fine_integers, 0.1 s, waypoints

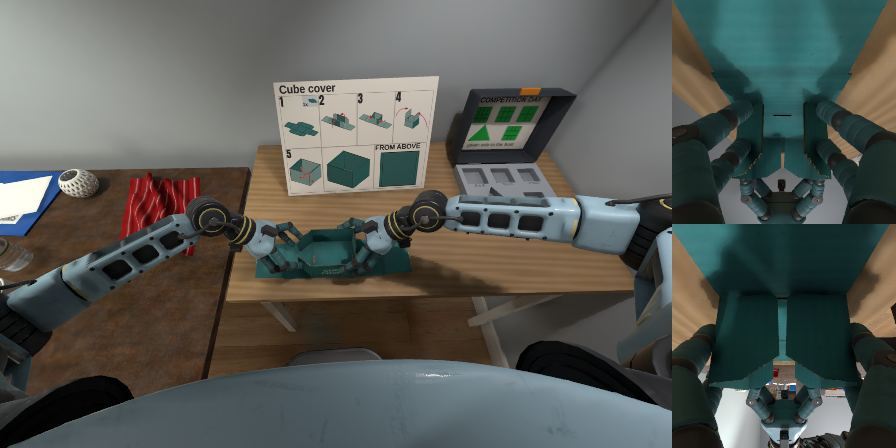R 384 -53 49, 3 67 -74, -100 4 0, 98, tips 19 -58 132, 19 57 133, -19 56 133, -19 -58 132. L 391 81 38, -2 -62 -78, 100 -4 0, 50, tips 19 33 131, 19 -33 131, -19 -37 131, -19 37 131. Base. Head -4 58. Camera 122 -5 597, 53 -4 -85, -7 -100 0
38432,-5275,4874,-17497,18227,6747,9821,1876,-5790,13237,1857,5651,13307,-1857,5644,13278,-1857,-5790,13233,39093,8102,3849,18693,18044,-6546,4983,1861,3325,13089,1857,-3278,13127,-1857,-3740,13137,-1857,3698,13143,0,0,0,-694,10119

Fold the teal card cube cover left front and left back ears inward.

38440,-5275,4802,-17525,18283,6763,8316,1885,-4845,13428,1857,3973,13542,-1857,3987,13474,-1857,-4086,13533,39072,7944,3761,18552,17918,-6742,4154,1861,2921,13089,1857,-2586,13070,-1857,-3105,13092,-1857,3098,13098,-17,9,2,-639,9992
